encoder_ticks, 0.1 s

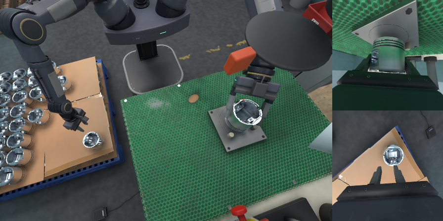R joints 39 70 -8 70 -16 21 92, 463 -516 466, 11 -7 -99, 86 -50 13, 34. L joints -7 55 -19 60 49 32 -74, 764 146 838, 64 -42 -64, 54 84 0, 85. Torso joints 371. Camera 848 -126 1279, -38 10 -92, 30 95 -2
2493,2840,1952,2841,1866,2282,3099,34,1964,2675,1836,2735,2611,2412,1211,85,371

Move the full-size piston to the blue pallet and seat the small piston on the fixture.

2493,2840,1952,2841,1866,2282,3099,34,1968,2677,1841,2738,2614,2406,1203,75,371
